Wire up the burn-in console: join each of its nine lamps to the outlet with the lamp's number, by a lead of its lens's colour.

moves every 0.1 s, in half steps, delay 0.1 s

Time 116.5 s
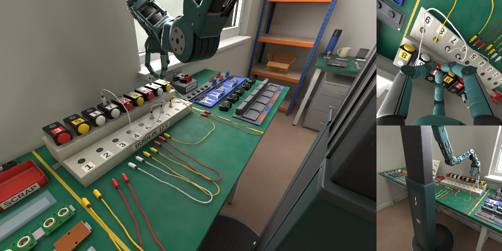C535 R476563418498600502444500417013t500484652i512507651m488507651e508521350

R529538408498540502500
R527542409500540500500
R524542411500538500500
R523548417500538502500
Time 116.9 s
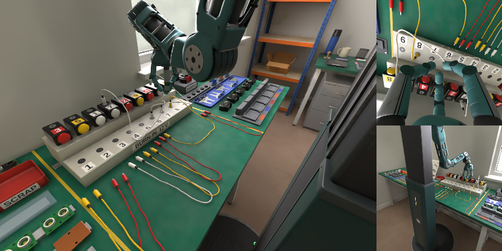C535 R483571400497600503423499436018t500482653i515509652m485509653e516525338

R519556428498538502500
R509572451498538502500
R497584473498536502500
R472586497500526502500
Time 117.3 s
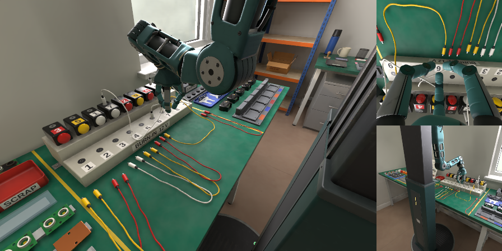C535 R486581387497600503410498456019t500482653i515509653m485509653e520526333

R453574512500514502500
R463546514
hold
hold
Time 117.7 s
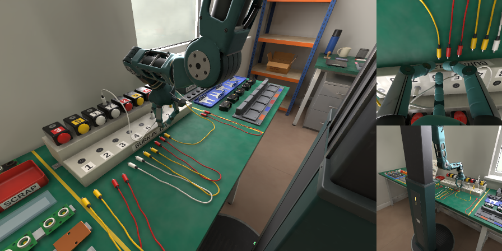C535 R479596388496600503405497468019t500482653i515509653m485509653e513525338

hold
hold
hold
R498500502
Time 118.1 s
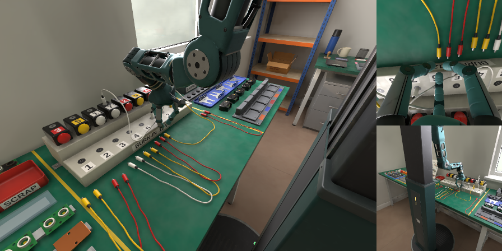C535 R479596388496600503406497467019t500482653i515509653m485509653e513525338

R498500502
hold
R500500500
hold
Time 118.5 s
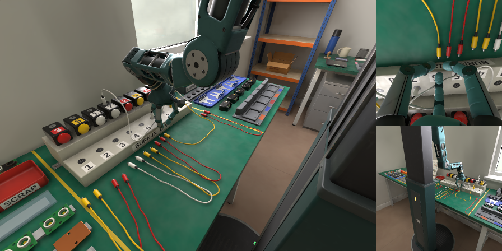C535 R479596388496600503406497467019t500482653i515509653m485509653e513525338

hold
R510504492510498512500
R521508484520498522500
R533512475523498529500
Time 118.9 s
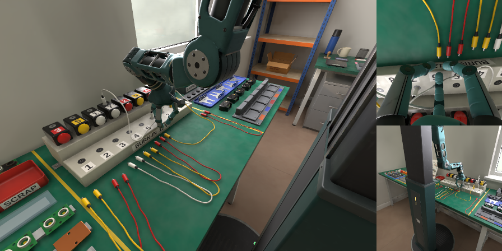C535 R480597387491599507406494466019t500482653i515509653m485509653e519526333

R531510475525498531500
R529510477525498529500
R524514480524498527500
R517526487520498524500
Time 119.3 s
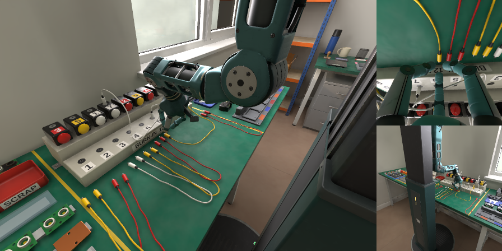C535 R485599383471593524409481463019t500482653i515509653m485509653e535527319

R510538492513500517500
R505536495506500509500
R500528498
R495518503500500498500
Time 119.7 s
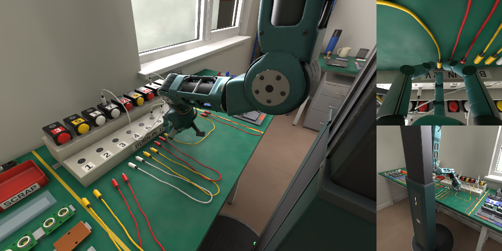C535 R487605382462587531411475461019t500482653i515509653m485509653e538526315

R490510510499500496500
R486504512497500495500
R484500511495500495500
R488500508490500488500
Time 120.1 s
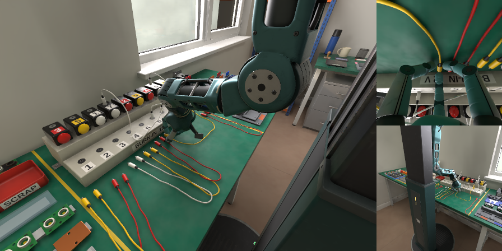C535 R485607384463588530411476461019t500482653i515509653m485509653e535527319

R495500505485500481500
R495502505482500478500
R493504505483500481500
R493504507488500488500
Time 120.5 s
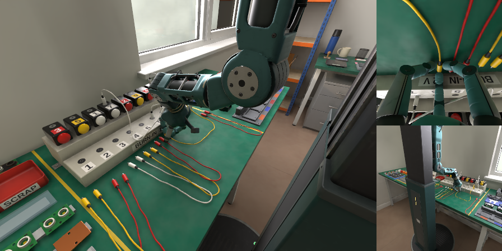C535 R484608385475595520409484463019t500482653i515509653m485509653e527527326

R495504505t500503500i497499500m503499500
R493504505500500500500t500505500i496497500m503498501
R493504505t500505500i495497500
R493506503504500503500t500502499i498499499m500500501
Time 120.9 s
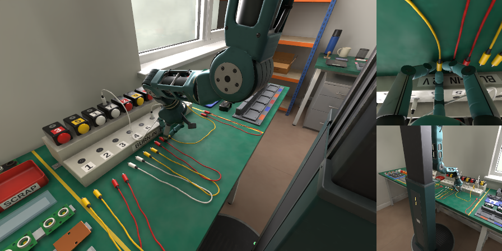C535 R483607385478596518408485463010t500486653i513507653m490506652e525527327

R495506503505500505500t500504498i495497497m503498498
R498504502503500505500i495497497m502499499
R500500500
R502498498492500490500
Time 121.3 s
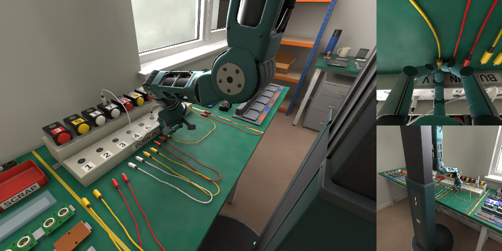C535 R482607386475595520408484463004t500488652i510506652m493504650e526527326

R505494497485500481500
R507492495480500476500
R507490493480500476500
R507490493480500476500
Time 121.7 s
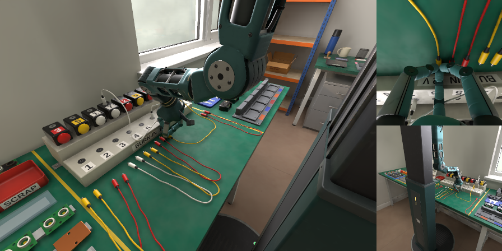C535 R483606385487599510407492464002t500490651i508505651m493504651e520526332

R507492493482500478500
R505494497488500486500t500499502i502501502m498501502
Rt500499500i500500501m500500501
Rt500501499i498499499m502499499
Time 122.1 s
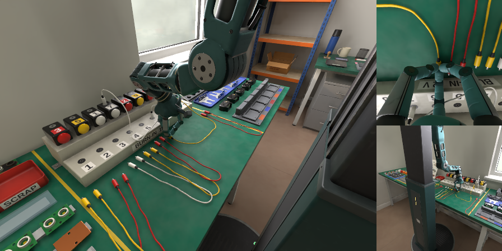C535 R485605383500600500406500465004t500489652i509505652m492505652e515525336

Rt500500501i501500501m499501501
R500496502t500496501i505503501m495503501
R493468507503504505500t500492501i507504501m492505501
R486442512507510507500
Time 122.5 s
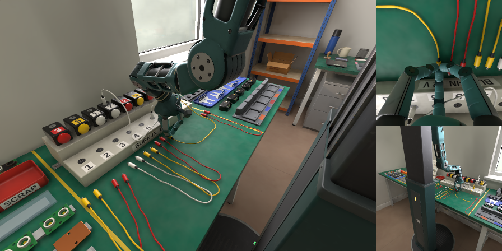C535 R485605383500600500406500465005t500489652i510506652m491505652e515525336

R488452510507508507500
Rt500499500
hold
hold
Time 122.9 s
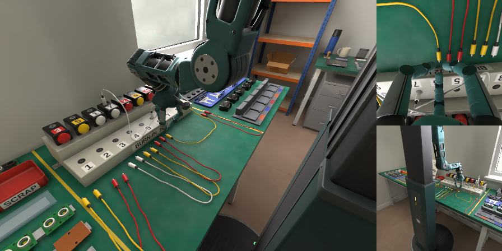C535 R483596385496600504405497469019t500482652i515509652m484509652e517526335

R507518495508496510500
R514536490515494519500
R519546485520492524500
R517542487520492524500
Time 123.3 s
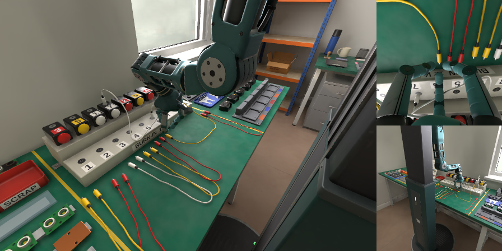C535 R484600385490599508406493467019t500482652i515509652m484509652e521527331

R510532490514494515500
R503522496
R495514503
R495510505
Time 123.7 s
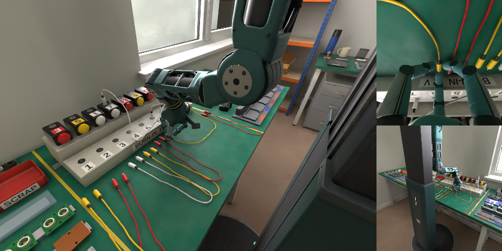C535 R486607383478596517409486462019t500482652i515509652m484509652e528527325

R495508503
R495506505t500502500i498499500
R495504505500500500500t500505500i496498500m499500500
R495502503502500502500i496498500
